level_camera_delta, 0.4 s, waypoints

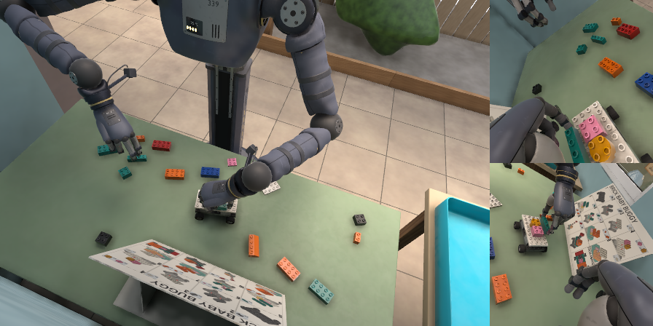R -278 690 537, 0 100 0, 62 0 -78, 44, tips 15 17 124, 24 76 125, 6 77 125, -10 41 66, -21 39 60. L -28 791 420, 0 100 0, 99 0 -10, 41, tips 15 -6 125, 15 -79 125, 6 -45 63, -10 -42 56, -22 -42 51. Base. Camera 883, 6 81 59, 100 -8 0

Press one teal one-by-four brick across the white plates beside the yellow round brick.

R500500500t500500500i500500500m500500500r500500500l500500500 L498511506500500500485t501481499i502517498m500500500r500500500l500500500 B500500500
